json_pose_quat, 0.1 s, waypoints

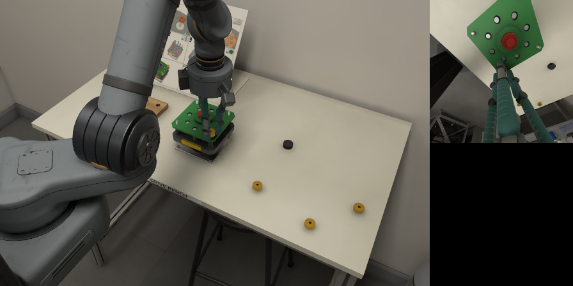R 502 -81 112, 0 0 -100, 99 16 0, 25. Base. Camera -147 -461 781, 63 36 -69, 49 -87 0
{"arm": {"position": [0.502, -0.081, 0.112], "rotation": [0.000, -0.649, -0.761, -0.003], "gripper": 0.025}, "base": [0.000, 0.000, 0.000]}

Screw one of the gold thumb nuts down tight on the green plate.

{"arm": {"position": [0.502, -0.081, 0.111], "rotation": [-0.001, -0.876, -0.482, -0.002], "gripper": 0.019}}
